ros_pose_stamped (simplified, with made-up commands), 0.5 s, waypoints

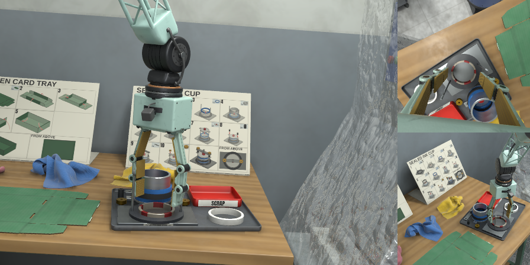R 650 -532 70, -1 1 -100, 52 85 0, 102. Camera -554 -596 451, 98 -2 -18, -1 -100 7
pose: {position: {x: 0.6502, y: -0.5323, z: 0.0698}, orientation: {x: -0.271, y: -0.963, z: -0.002, w: 0.004}}
gripper: {position: 0.1023}

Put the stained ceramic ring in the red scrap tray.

pose: {position: {x: 0.6505, y: -0.5319, z: 0.0453}, orientation: {x: -0.271, y: -0.963, z: 0.001, w: 0.001}}
